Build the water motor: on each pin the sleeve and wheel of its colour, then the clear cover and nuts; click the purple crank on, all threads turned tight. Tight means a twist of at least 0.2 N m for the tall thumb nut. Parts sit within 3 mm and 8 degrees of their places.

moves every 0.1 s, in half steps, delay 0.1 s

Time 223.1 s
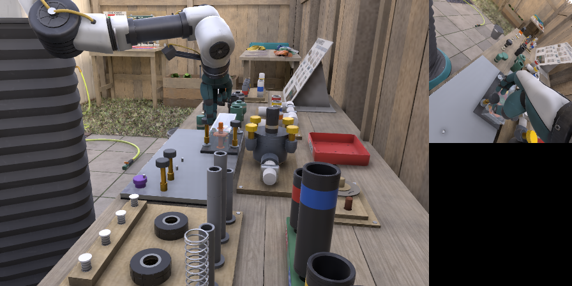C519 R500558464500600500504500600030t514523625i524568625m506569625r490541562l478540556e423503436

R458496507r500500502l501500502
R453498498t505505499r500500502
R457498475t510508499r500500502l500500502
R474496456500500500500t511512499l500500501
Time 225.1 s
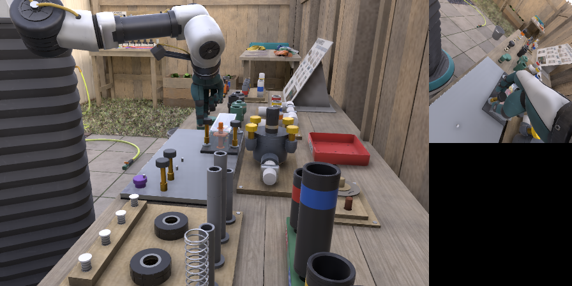C519 R495558459500600500503500600030t517527624i523568625m508576627r490540566l478539559e419502429

R534498524m499491497
R508498546i498491499m500498499
R480496545m500501500
R463496526i500499500m500502501
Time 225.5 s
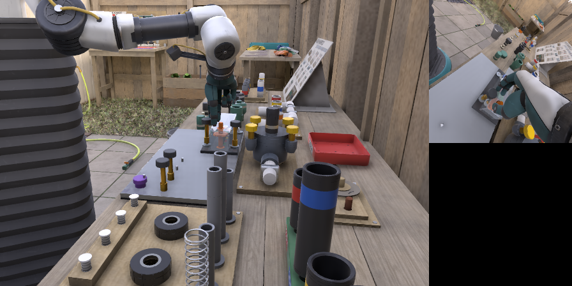C519 R502558463500600500503500600027t515526624i523568625m506566624r490540566l478539559e425502437

R456496507i501501500
R453496500t506503500
R462496477t510507500i500501500
R476496457t509510499
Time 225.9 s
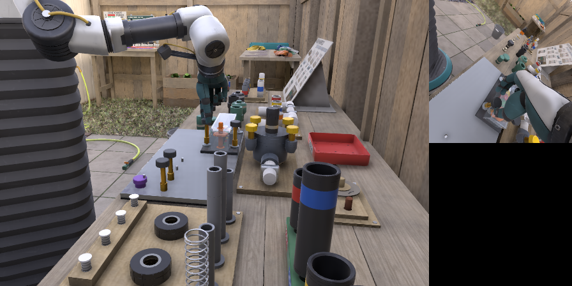C519 R496558465501600499503501600035t509517625i524568625m506568625r490540566l478539559e419504433

R508496457
R534498475t499501500
R552500490t498499501
R553500500m499491498
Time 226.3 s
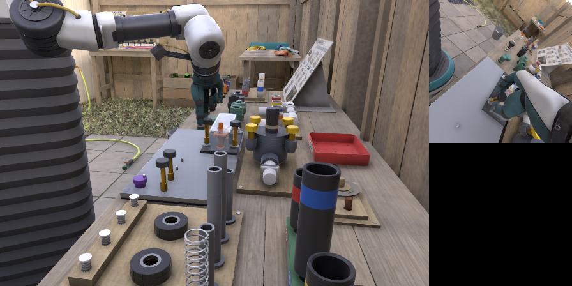C519 R495557459500600500503500600030t517527624i524568625m507576627r490540566l478539559e419502429

R534500524t499499500m500491498
R508498546i498491499m500498500
R480496545m500501500
R464494525i500499500
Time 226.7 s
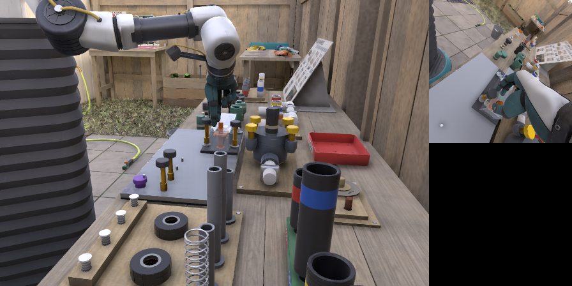C519 R502558463500600500503500600027t515525624i523569625m506566625r490540566l478539559e425502437

R454496508i501501500
R453496500t505503500
R460496478t509507500i500501500
R478496457t508511499
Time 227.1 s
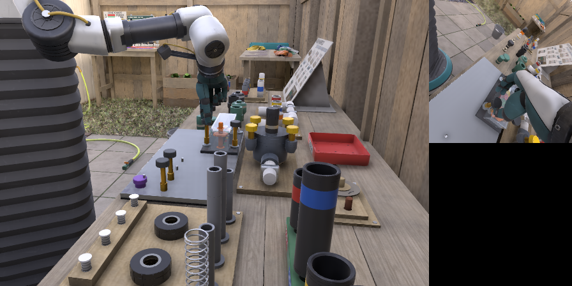C519 R495558465501600499503501600035t510517625i524568625m506568625r490540566l478539559e419504433

R508496457t503506499
R534498475t500501500
R552500490t498498500
R553500500m499491498
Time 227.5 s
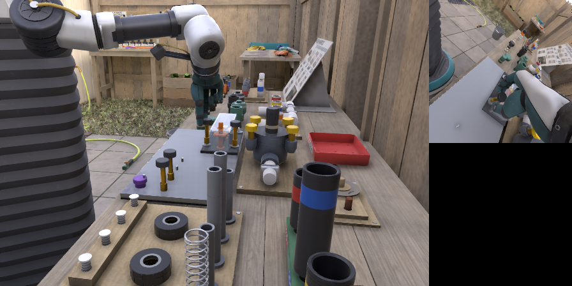C519 R495558459500600500503500600030t517527624i524568625m507576627r490540566l478539559e419502429

R535498526m499491498
R509498548i498491499m500498500
R480496545m500501500
R464494524i500499500
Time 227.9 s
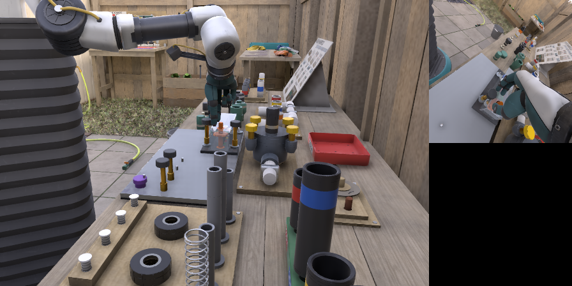C519 R502558463500600500503500600027t515525624i524569625m506567625r490540566l478539559e425502437

R456496507i500501500m500501500
R453498500t506503500
R460496478t509507500
R478496457t509511500
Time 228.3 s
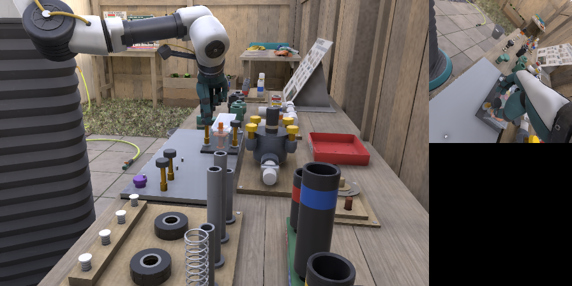C519 R495558465501600499503501600036t509517624i523568625m506568625r490540566l478539559e419504433

R510496456t503506500
R534498475t499501500
R552498490t498498500
R551500499m499491498
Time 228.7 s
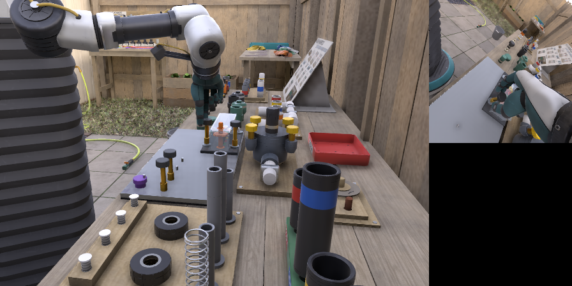C519 R495558459500600500503500600030t517527624i523568625m507576627r490540566l478539559e419502429

R519500510m500491498
R482498521i499491499m500498500
R469496521i499492499
Rm500502501
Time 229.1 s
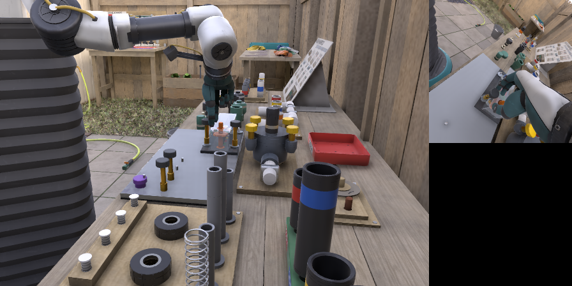C519 R500558461500600500503500600028t515525624i524570626m506566625r490540566l478539559e423502434

Ri500499499
Ri500502500m500501500
R501498502
R510498509
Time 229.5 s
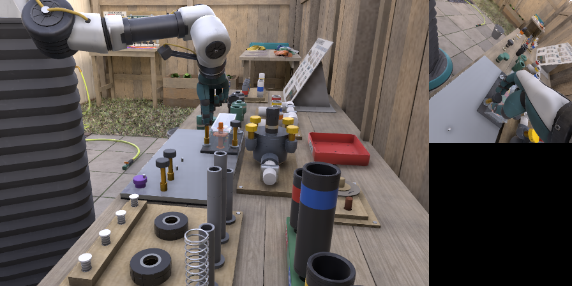C519 R497558462500600499503501600027t515525624i523567625m506568626r490540566l478539559e421503433

R525500523
R519498529501500502500
R493498522
R467496510t500503500
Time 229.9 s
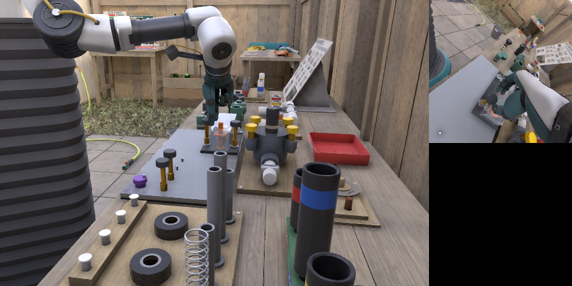C519 R501558465500600500503500600030t515523625i523568625m506568625r490540566l478539559e424503438

R453498504t502505499
R454498489t507507500
R462498465t512510499
R490496455t510513499
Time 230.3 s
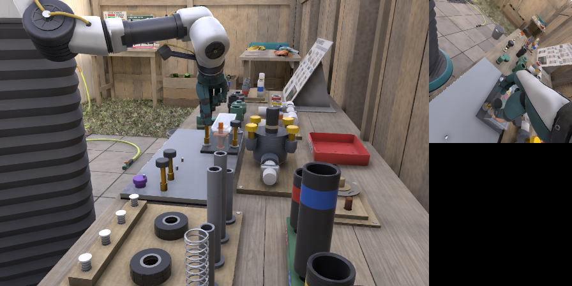C519 R495558465500600499503501600036t509517625i523568625m506568625r490540566l478539559e419504433

R521496465t502504499
R544498486t498499500
R554500496t497497500m499493498
R543500512t498497501i500497500m499492498
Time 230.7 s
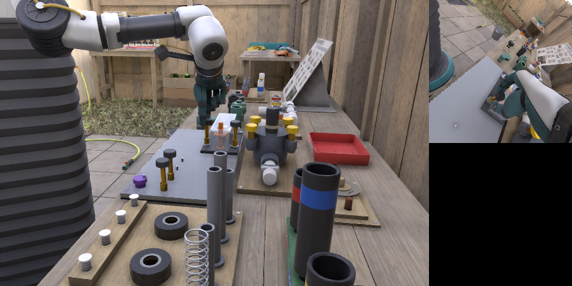C519 R496558460499600501503499600029t517528624i524571626m507575627r490540566l478539559e421502431

R520498538i499493499
R492496549i499494499m500500501
R470494536i500499500
R459494515i500501500m500501500
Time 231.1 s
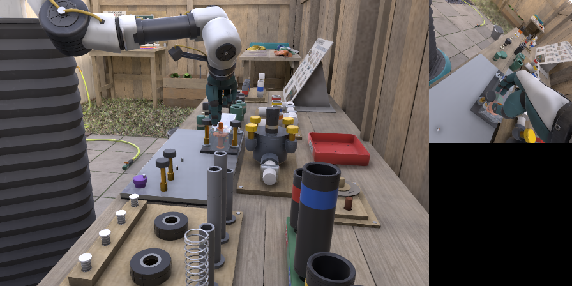C519 R502559465499600500503500600027t515525625i524567625m506567625r490540566l478539559e425503438

R453496504
R455496488t509505500
R464498464t513509499
R490496455t511512498
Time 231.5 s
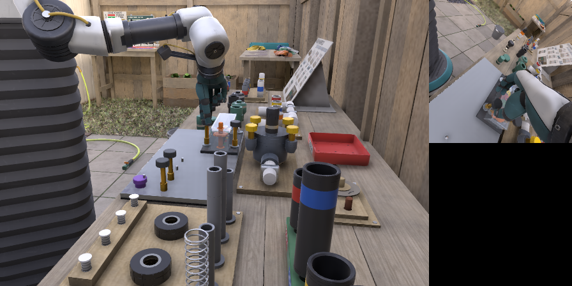C519 R495558465500600499503501600036t508517625i524568625m506568625r490540566l478539559e419504433

R521496465t502503499
R543498485t498499500
R556500495t497498501m500493499
R545500512m500491498
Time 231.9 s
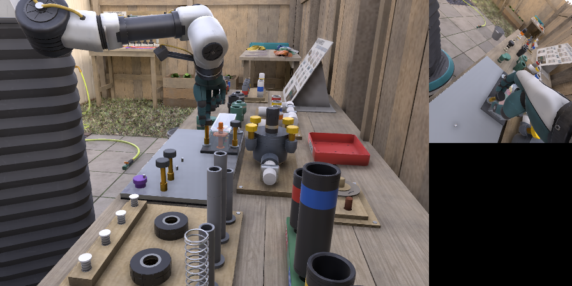C519 R496558460499600501503500600031t517527624i524571626m507575627r490540566l478539559e421502431

R522498539i498493499m500497499
R492496549i499494499m500501500
R470494536i500499500
R456494514
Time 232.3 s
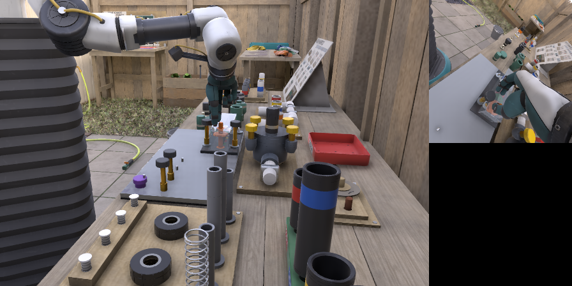C519 R502559465499600500503500600027t515525624i523568625m506567625r490540566l478539559e426503438

R453496504
R455496488t509504500
R466498465t512509500
R491496457t510511499
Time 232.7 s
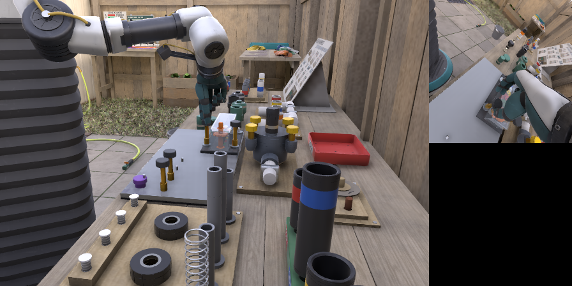C519 R495558465500600499503501600035t510518625i524568625m506568625r490540566l478539559e418504432

R522498467t502503500
R543498485t498500500
R555498493t497498500m499494499
R545498512m499491498
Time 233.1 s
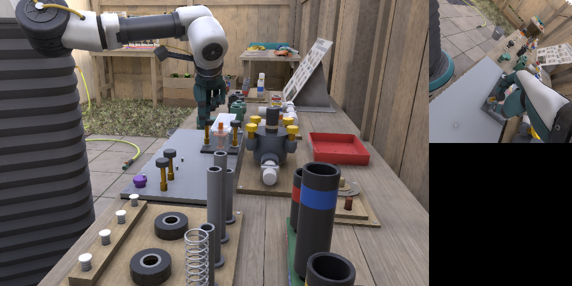C519 R496558460499600501503499600031t517527624i524570626m507575627r490540566l478539559e421502431

R522498539i498493499m499496499
R492498549i499493499m500500499
R470494536i500499500m500501500
R459494515
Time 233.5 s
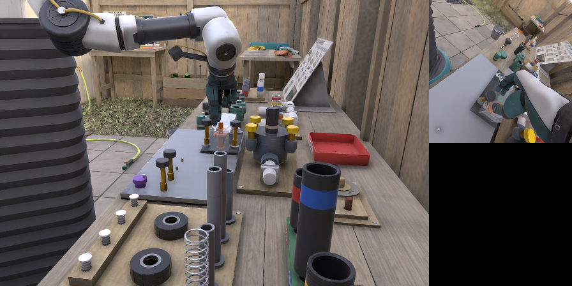C519 R502559465499600500503500600027t515525624i523568625m506567625r490540566l478539559e425503438

R453496506m500501501
R455496488t508505500
R466496463t511510500
R490496455t509512499
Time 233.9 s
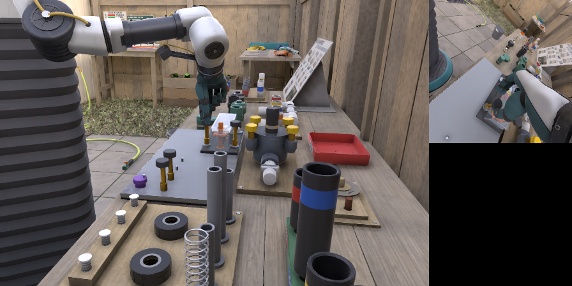C519 R495558465500600499503501600036t510517625i524568625m506569626r490540566l478539559e418504432

R522498467t502503500
R544498486t498499500m500498499
R556498495m499493498
R536498506m499491497
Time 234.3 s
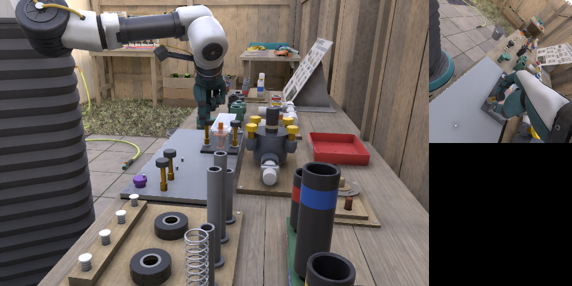C519 R496558460499600501503499600031t517527624i524570626m507575627r490540566l478539559e421502431

R500498517i498493499m500496499
R474498522i499493498m500500501
R474496516i499495499m500502501
Ri500498499
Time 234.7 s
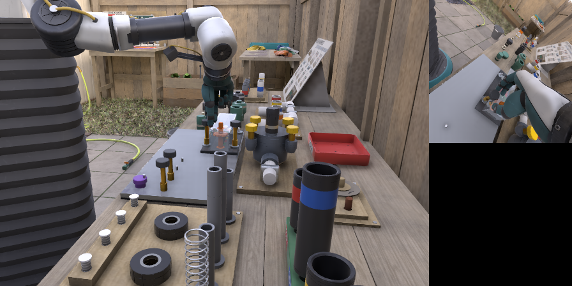C519 R499559462499600500503500600027t515526624i524568625m506567625r490540566l478539559e423502434

Ri500501501
hold
hold
Ri500501500
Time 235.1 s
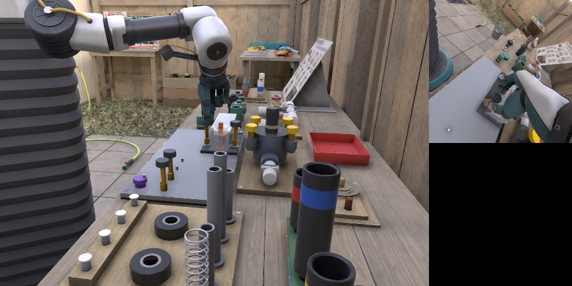C519 R498558462499600500503500600027t515525624i523568626m506568625r490540566l478539559e422503434

R499496503
hold
hold
R499498503
hold
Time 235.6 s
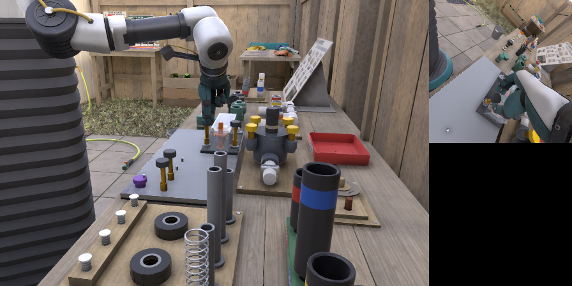C519 R498558463499600500503500600028t515525624i524569626m506569625r490540566l478539559e422503434

hold
R494496502501498497500t500498500i500502500m500502500
R492496501501490497500
R493496498499466498500t500498500
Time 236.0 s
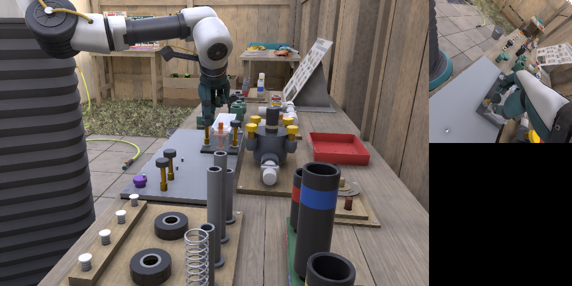C519 R498558463500600500502500600031t515524624i524570626m506570625r490540566l478539559e422503434

R496496499500440500500t500499500
R499496503500436500500
R499496504500448500500t500505500i500494500m500495500
R499496503500470500500
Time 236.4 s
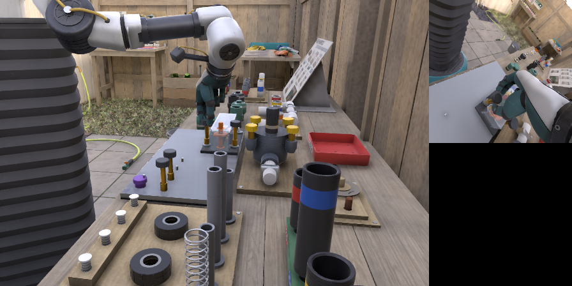C519 R497558462501600501468500595032t515523624i524570626m506570625r490540566l478539559e429501441

Rt500505500i500494500m500495500
Rt500499500i500494500m500495500
Rt500499500i500494500m500495500
Ri500499500m500495500
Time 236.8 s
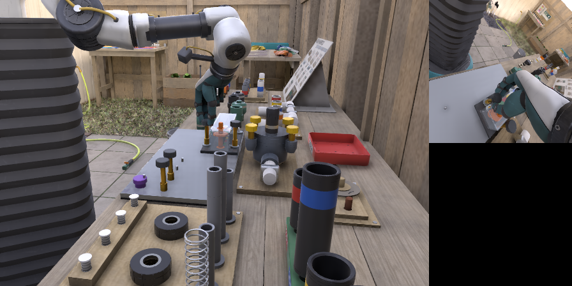C519 R497558463500600501459499591022t515526625i524563626m506563626r490540566l478539559e432500445

Ri500500499m500494500
Rt501507498i499494498m500497498
Rt502519495i498488497m500493496r500500498l501500498
Rt502524493i498486496m500490495r500500497
R497496499500506500500t502522493r500500497l501500497
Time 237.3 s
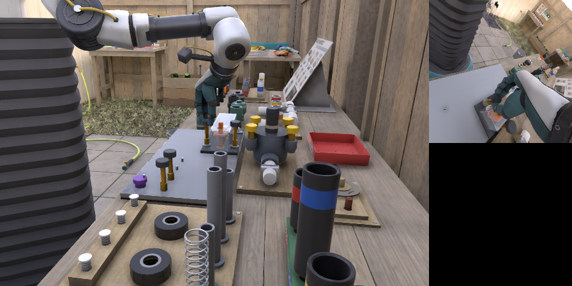C519 R497558463500600501460499591019t515527624i524561626m506560625r490540566l479539559e432500445

R497496499498534501500i498486495r500500497
R497496497497564499500m499490495r500500497l500500498
R494496496499582498500t503524492i497485494m499488494r500500497l500500498
R494496496502588499500t505526491i496484494m499486493r500500497l500500498
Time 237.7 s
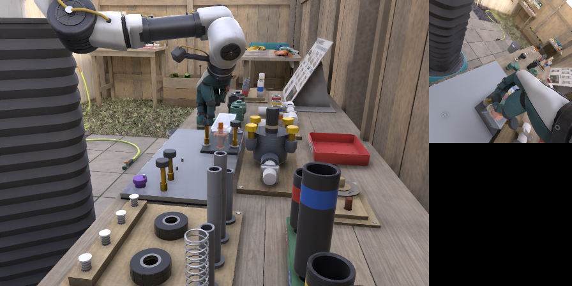C519 R497558463500600500479500598017t513529624i525561626m507561625r490540562l479539555e427502439

R495496498502590499500t508529489i496483493m499484492r500500497l500501498
R496496499500592500500l500501498
R494496500500592500500t511528489r500501498l500501498
R494496502500586500500m497483491
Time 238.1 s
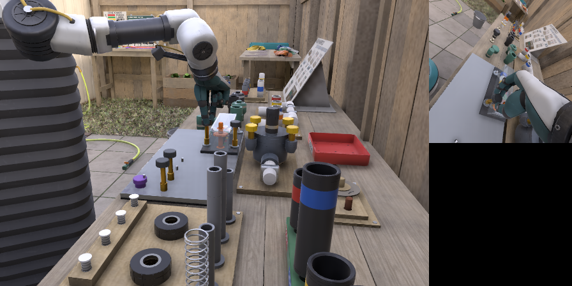C519 R497559462500600500537500593016t509530623i525560625m508562625r490540558l479540553e412504426

R494494502500556500500t514528489m497482491l500501499
R494494502499526498500t516528489r499501499
hold
Rt518528489r500502499
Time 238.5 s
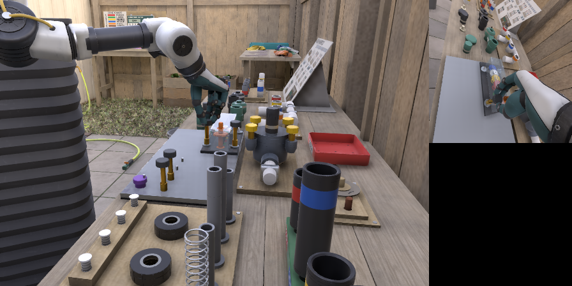C519 R497559463501600501570499572015t507530623i525559625m507562625r490541557l478541551e404506424

hold
R496494501t510515496i497492497m499490496r500501500
R499494503500498500500t499500500i500499500m500499500r500499500
R499496503498482501500t500498500i500502500m500502500
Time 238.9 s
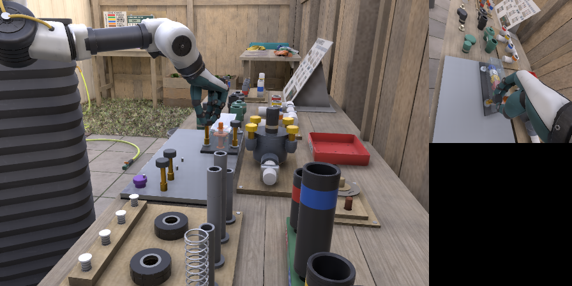C519 R497559463501600501570499572015t507530623i525559625m507562625r490542556l478542551e403506424

R500496500498452501500t501497500i500504500m500504500
R500496500500436500500t504493500i500511499m500508499r500499502l500499501
R501496502500440500500t506493501i500511500m499508500r500499506l501497503
R499496503500460500500t508505501i498497500m499495500r500499509l501498508
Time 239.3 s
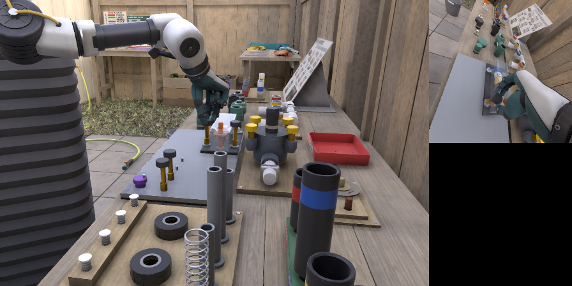C519 R497558462501600500549500587025t508525623i525564625m507567625r490541557l478541551e409504425

R499496503500480500500t505506501i498496501m499495500
Rt503506500i499495500m500494499
Rt501500500i500495500m500494500
Ri500494500m500495500
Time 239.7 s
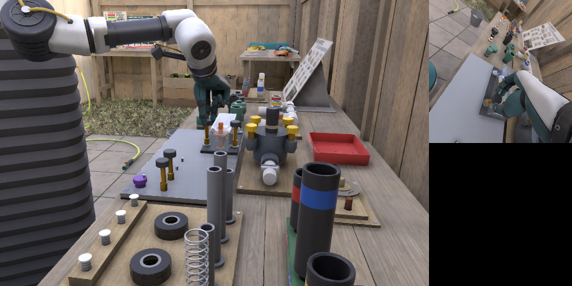C519 R497558462501600500532499595023t514526625i524565626m506565625r490540566l479539559e413504427

Ri500495500m499500500
Rt501509498i499498499m500498498
Rt502521494i498493497m500492496r500501498l500500498
Rt503525492i498491496m500490496r500500497
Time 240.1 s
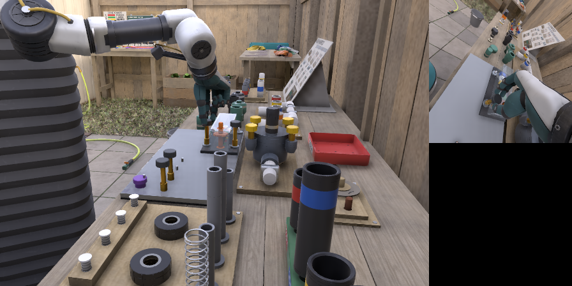C519 R497558463501600500533499595021t515526625i524561626m506562625r490540566l479539559e413504427

Rl501500497
R499496503500516500500i498489496m499490496r500500497
R496496501500544500500r500500497l501501498
R496496501500566500500t503524492m499489495r500500497l500500498
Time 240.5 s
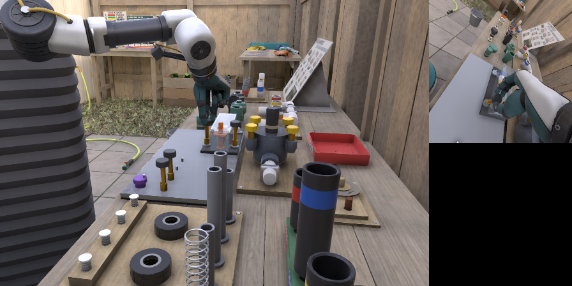C519 R497558462501600500536499593018t514528624i524561625m506561625r491540562l479539556e412504426

R496496501500576500500t505526491i498487496m500487495r500500497l500500498
R496496501500578500500t509529489i498486495m500485493l500500498
R496498501500580500500t512530489m500484493r499501497l500501498
R498498501500580500500t515529489m499482491l500501498
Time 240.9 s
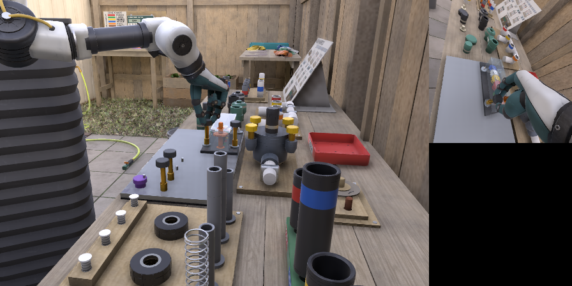C519 R497558463500600500574499568016t506530623i524559625m507563625r491540559l479540553e403507425

R499498503500580500500t517528489m498481491
R499498503500564500500t519528489m497480490r500501499l500501499
R498498501498536501500
Rt521526490m498479490r500502499
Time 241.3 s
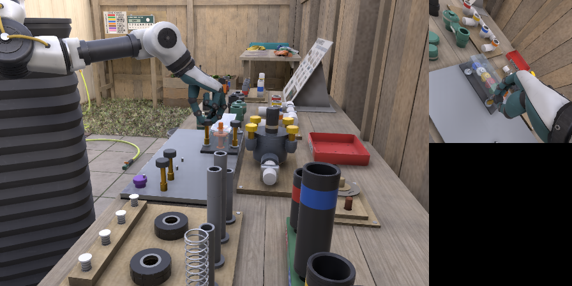C519 R497558463501600501597499524013t504533622i525558625m507564626r490541557l479541552e396514434

hold
R496506501t508521492i497490496m501485494
hold
Rt506514496i498495498m503491496r500499502l500500501
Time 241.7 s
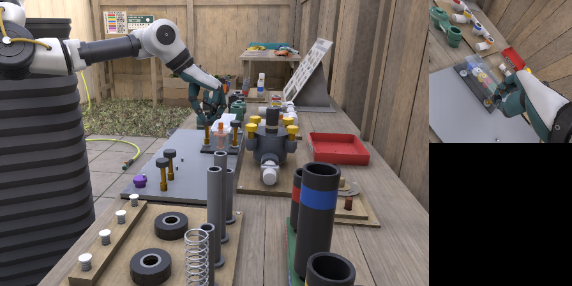C519 R497557463501600500598499519007t511537622i524557624m503560625r490543556l478542551e396515435

Rt504498500i500505500m502501499r500498507l500499503
R496508506501500502500t504488502i501512501m502509500r500498508l501498507
Rt504485502i501513501m501510500r500500505
Rt505483503i499511501m501509501r500501503
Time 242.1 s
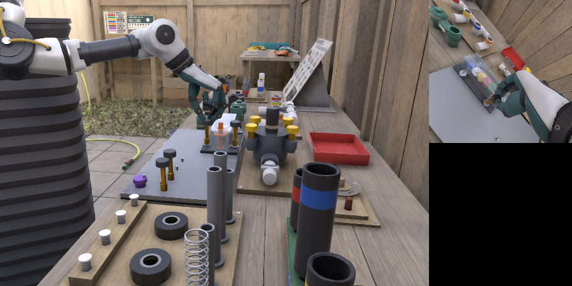C519 R497557462501600500598499519011t512536622i524562624m506563625r490540562l478540555e396515435

Rt505484503i499504500m500503500r500500502l500500502
Rt501496501i499500500
Rt499502500m500499500r500499501
Rt498504499
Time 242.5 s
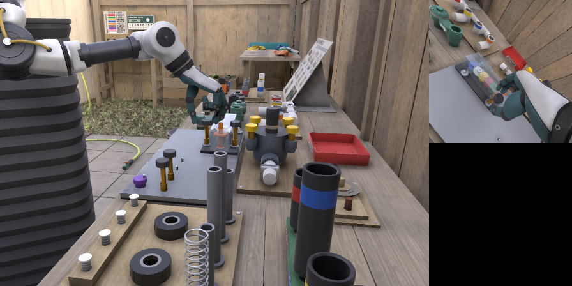C519 R496558463501600500598499519037t517519625i524571625m506571625r490541565l479539559e395516436

hold
hold
R502496499t500501500
R506496498501500502500t500504500i500495500m500495500
R506498498
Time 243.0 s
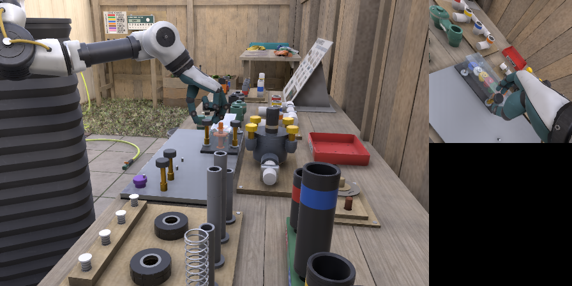C519 R497558463501600500598499519033t515523624i524570625m507571625r490540566l479540559e396515435

Rt500504500i500495500m500495500
Rt500499500i500495500m500495500
Ri500495500m500495500
Ri500495500m500495500
